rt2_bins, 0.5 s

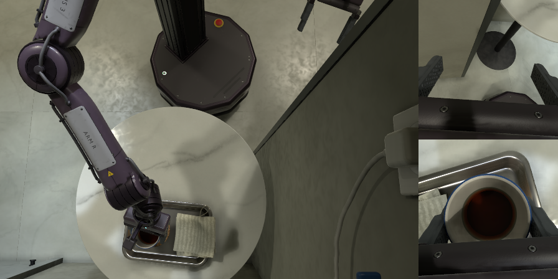R 457 -646 814, 22 -42 -88, -88 -47 0, 79. L 410 79 935, 27 -70 -66, -82 -53 22, 110. Camera 523 -452 1773, -14 12 -98, 70 71 -1

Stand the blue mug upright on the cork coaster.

0 128 128 118 128 128 126 107 128 128 128 128 128 128 0
